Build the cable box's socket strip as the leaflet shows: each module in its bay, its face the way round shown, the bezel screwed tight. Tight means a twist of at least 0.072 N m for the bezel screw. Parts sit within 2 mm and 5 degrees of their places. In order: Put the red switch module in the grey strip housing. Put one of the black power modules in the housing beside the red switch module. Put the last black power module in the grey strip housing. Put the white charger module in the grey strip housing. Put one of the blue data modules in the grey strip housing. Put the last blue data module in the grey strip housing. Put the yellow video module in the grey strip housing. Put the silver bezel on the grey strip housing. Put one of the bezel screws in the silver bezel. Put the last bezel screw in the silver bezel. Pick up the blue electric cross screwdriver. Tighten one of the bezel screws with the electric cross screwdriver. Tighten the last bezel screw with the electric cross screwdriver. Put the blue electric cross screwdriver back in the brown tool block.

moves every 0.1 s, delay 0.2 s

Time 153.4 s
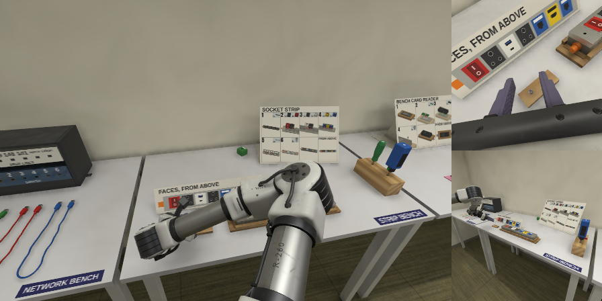C532 R469645369527558577594500467040e534569321

Re498496500
hold
hold
hold
R501508502500500500486
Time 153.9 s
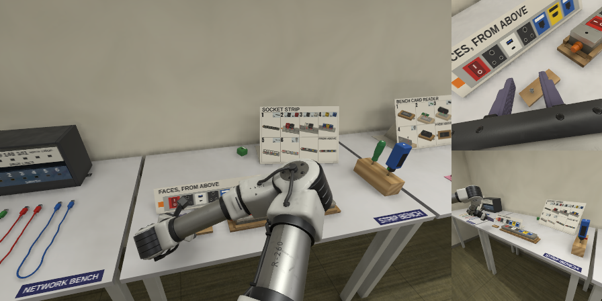C532 R469645369527558577594500467040e533568321

R502516503500501499500
R502518503
R501515502
R501513501501500500500
R500513500
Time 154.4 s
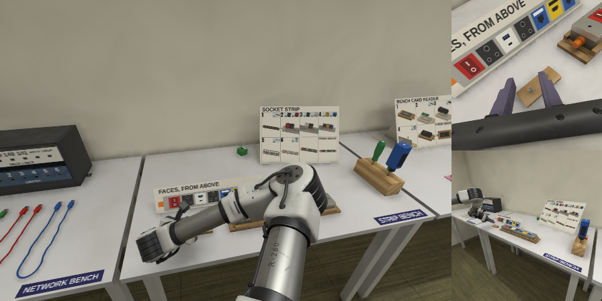C532 R470651370528557577594499466026e532572322

R500511500
R500508500
hold
hold
hold
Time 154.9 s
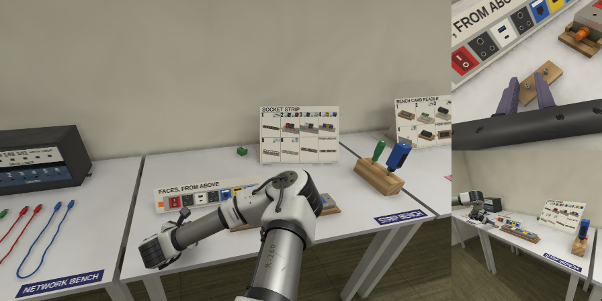C532 R470655370528557577594499466026e531576323

R500500500500500500474
hold
hold
hold
hold
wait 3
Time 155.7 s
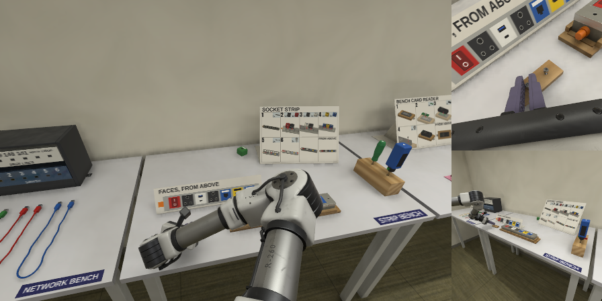C532 R470655370528557577594500466008e531576323

R500492500
R501483501500499500500
R507470507500494500500e517470487
R514461513500489500500
R522457516499487501500
R527460516499487501500e544468459
R533464517500488500500e548483455
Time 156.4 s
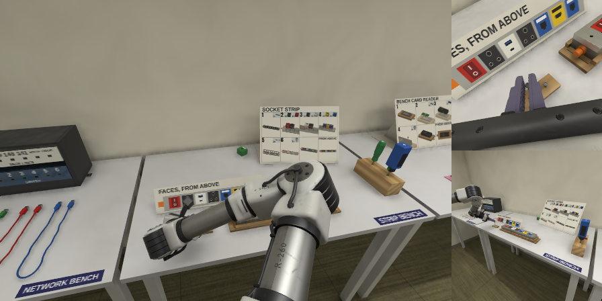C532 R473643373520557580597499476008e541561314

R536467517501489500500e550498452
R540471516500490501500e548507450
R543475514500491501500e542506450
R546479513500491500500e536508451
R547483512501491500500e528506454
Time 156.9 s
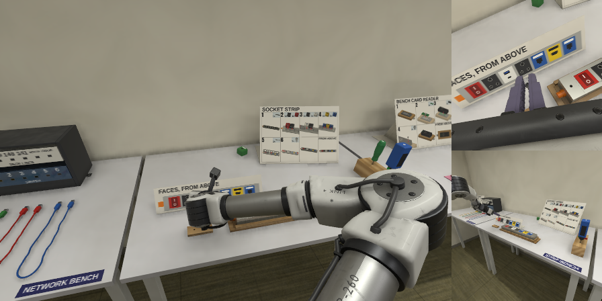C532 R491626381504558581600500495008e564558290

R549487512501492500500e522501457
R550490511500493500500e518502461
R550493509500494500500e512498467
R551495509500494500500e509496471
R551498508500494500500e505492476
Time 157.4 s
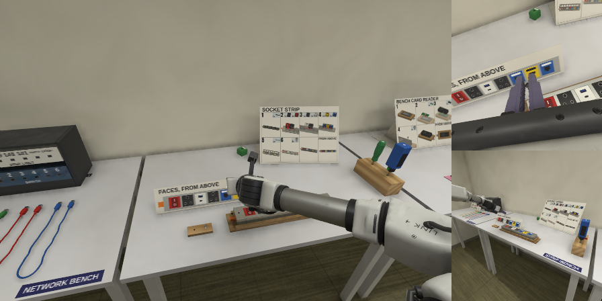C532 R515618387493558581600500509008e575560269

R551501508500495500500e503493482
R551504507500496500500e503499486
R551506507500497500500e507512487
R551510506e509523489
R551513505e510530490
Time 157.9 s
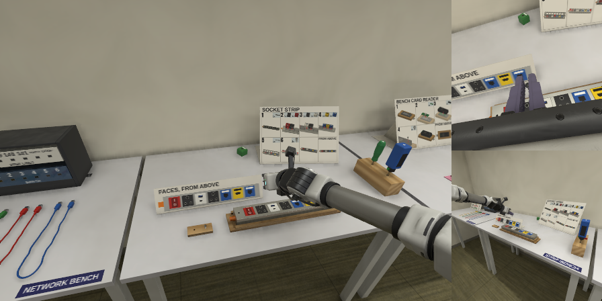C532 R541618390486558581598500517008e577559260

R549517505
R548519505
R547522504
R547524504
R546527503
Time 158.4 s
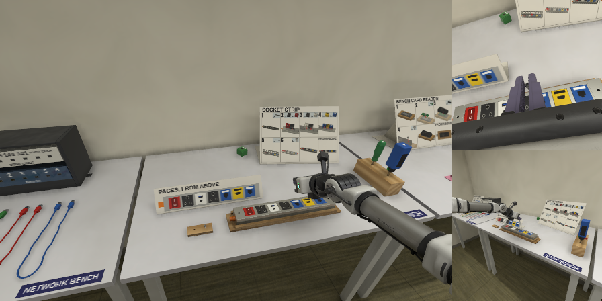C532 R567626393485557581598500518008e581577256

R543528503
R534525502500500500500
R524519501
R513511500
hold
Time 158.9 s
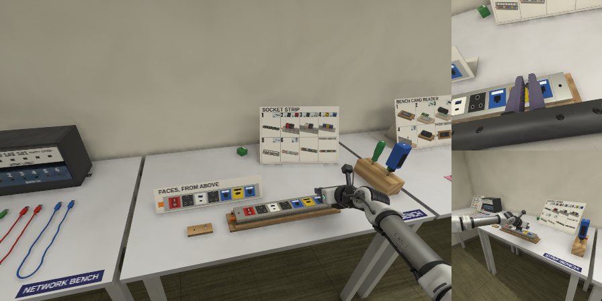C532 R587639394485557580598500518008e580596258

hold
hold
R511502505500499500500
R522504510
R524506511
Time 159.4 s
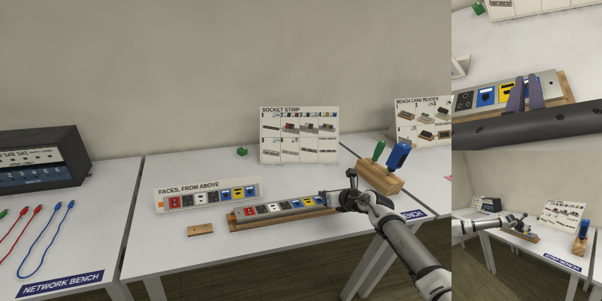C532 R590641394485558580598500518008e580597259

R519505509
R511504505
R505503502
hold
R500501500
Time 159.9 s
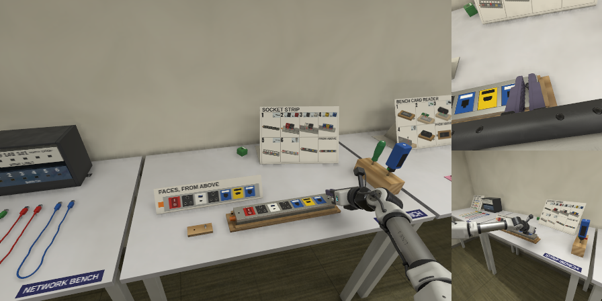C532 R599643398485558580598500519008e577602266

hold
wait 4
R499501500
hold
R500500500
hold
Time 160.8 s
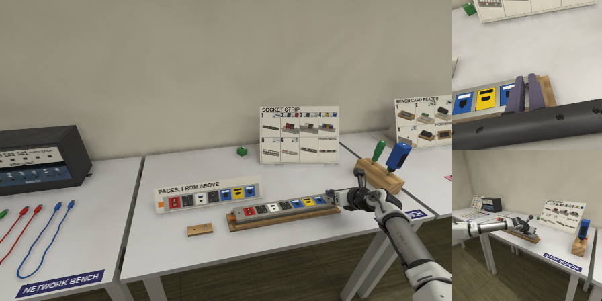C532 R599643398485558580598500519008e577602266

hold
R500500500501500500500
hold
R500502500
R500504500
R500506500
R500506500
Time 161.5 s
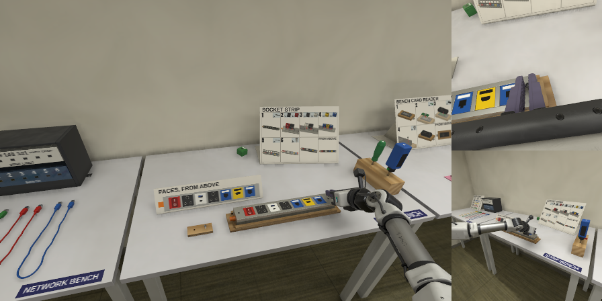C532 R599644398485557581598500519008e577603266

R500506500
R500506500
hold
R500502500
hold
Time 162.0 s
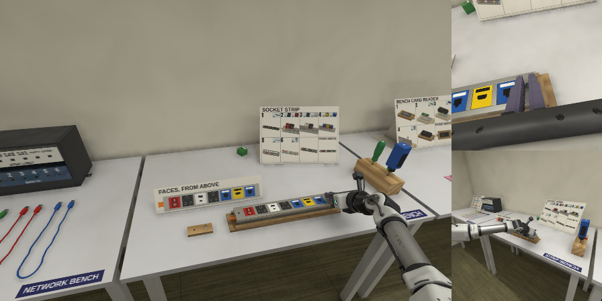C532 R599647398485557581598500519008e577604266

hold
hold
R500500500500500500518
hold
hold
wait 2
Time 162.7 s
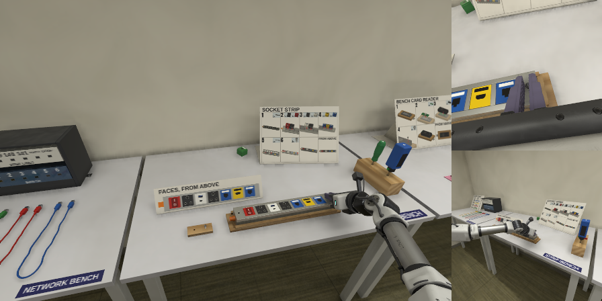C532 R599647398485557581598500519023e577604266

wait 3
R500490500
R497480500500500500514
R482473497
R465474494
R453477492500500500500
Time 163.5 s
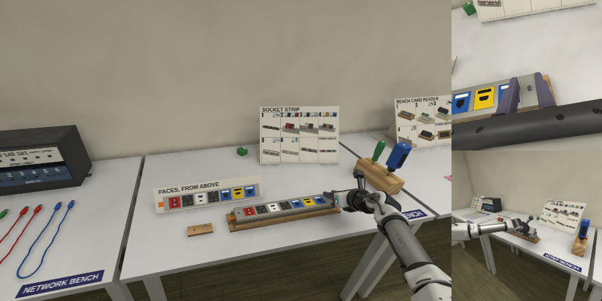C532 R598642398485557581598500519027e578600264

R449480491
R448482491500500500500
R448483491
R448483491
R447484491
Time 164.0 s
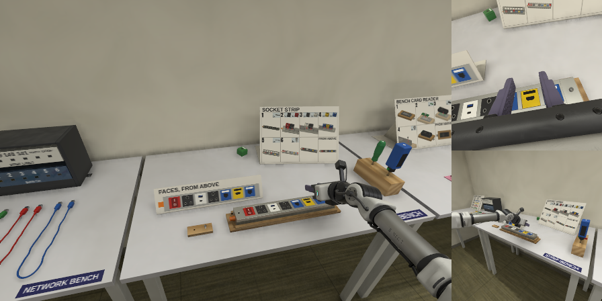C532 R574631394486557581598499518040e581581257

R447483492
R447484492e493472506
R447485493499501500500e499497502
R448486493499503500500e502512504
R448487493498505500500e500514512
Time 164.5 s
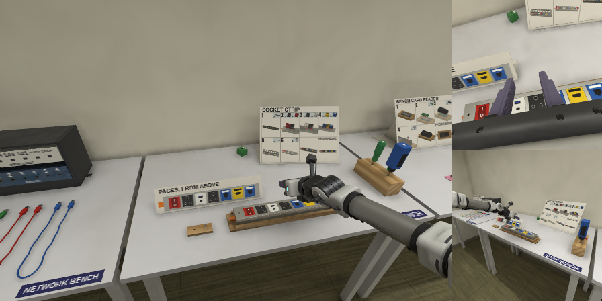C532 R547623390485557581598499519040e578564259

R448489492497507500500e498510518
R448494490496510500500e494506527
R449499489496511500500e490504534
R449506487496512500500e487505539
R451512486497513500500e483509544
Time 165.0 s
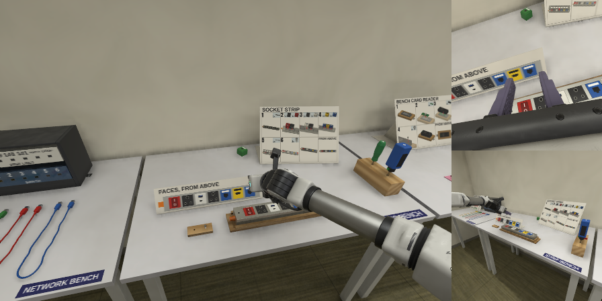C532 R521618386495561579600500507040e577569269

R454520484499514500500e481515546
R456526484500513500500e478519547
R459530483502512500500e473522547
R461533482503512499500
R464535481504511499500
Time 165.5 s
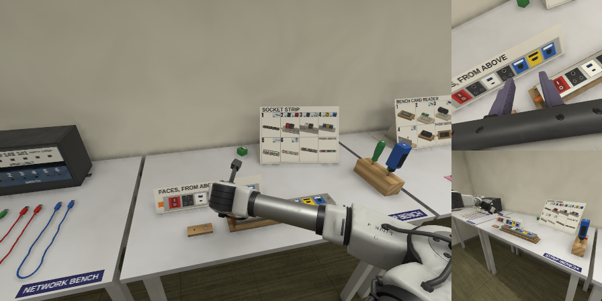C532 R497627379512563577599500485040e567576292

R466535482504510499500
R473530485503508499500e464518534
R481523489502506499500e471501528
R491512494e483495516
R497504498e493498505
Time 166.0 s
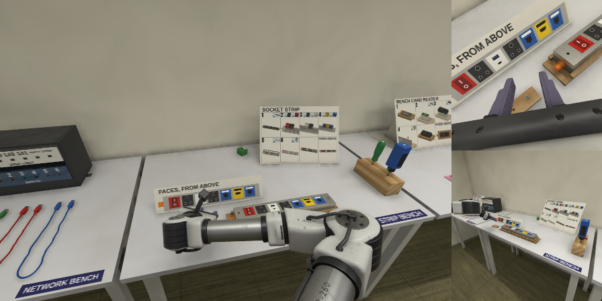C532 R480643370526557578595500468040e551586311

Re500499500
R500500500500500500500
hold
hold
R501508503500500500486e496494503
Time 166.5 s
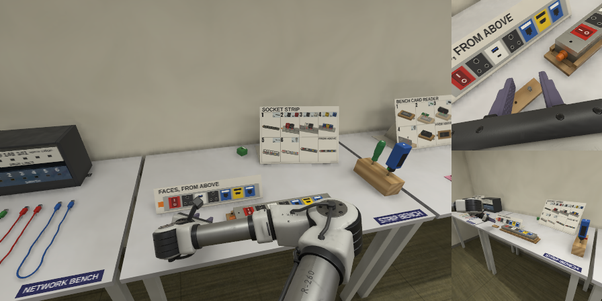C532 R479645369527557578594500467040e549586312

R501515506e492489506
R501517507e492492506
R500514505499500500500e495502505
R500513503
R500513501
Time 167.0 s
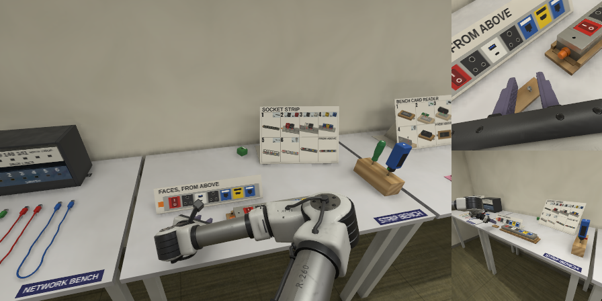C532 R479650372528557578594500466026e546583314

R501510500
R500507500
R500504500
hold
hold
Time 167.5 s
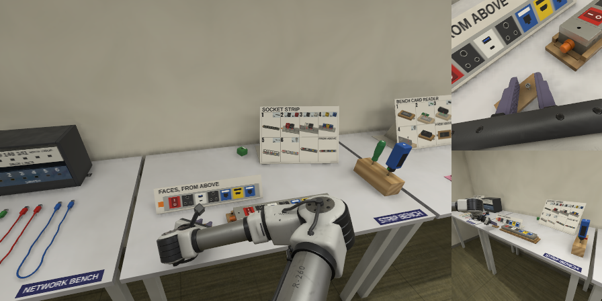C532 R479655372528557577594500466026e546586315

hold
R500500500500500500474
hold
hold
hold
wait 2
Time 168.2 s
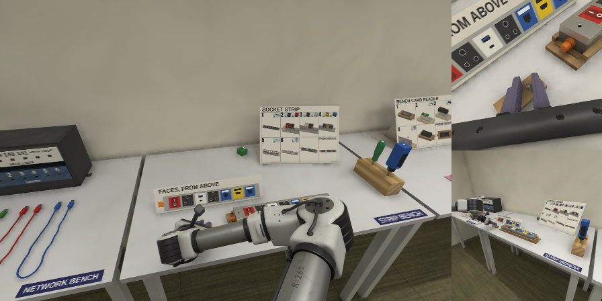C532 R479655372528557577594500466009e546586315

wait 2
R500492500
R500483501500499500500
R502470505500495500500
R504460510500490500500
R507455512500487500500e524459476
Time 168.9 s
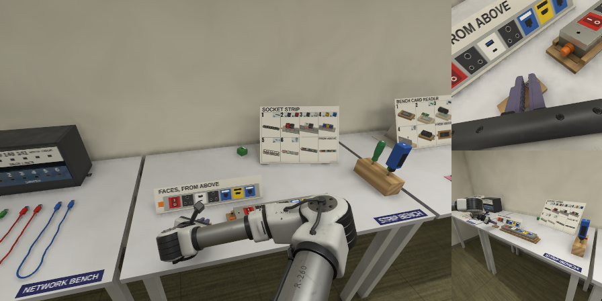C532 R479649373526557578595500469008e548582313

R511455512500487500500e525459471
R515461509500485500500e529465463
R520470507500483500500e531472456
R524485502501482500500e531480453
R527499499500483500500e531491453
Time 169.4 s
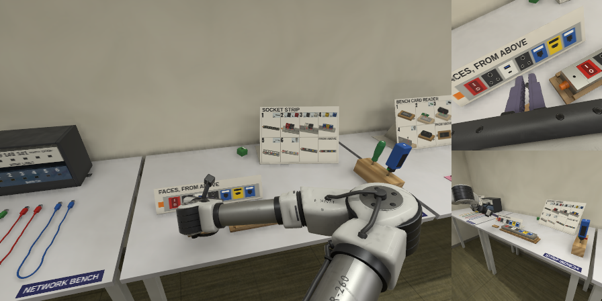C532 R486629378506558582600499493008e561564297

R528516496500484500500e528506458
R527528495500486501500e527524462
R521530495e521535473
R514525496500497500500e513532484
R506515498
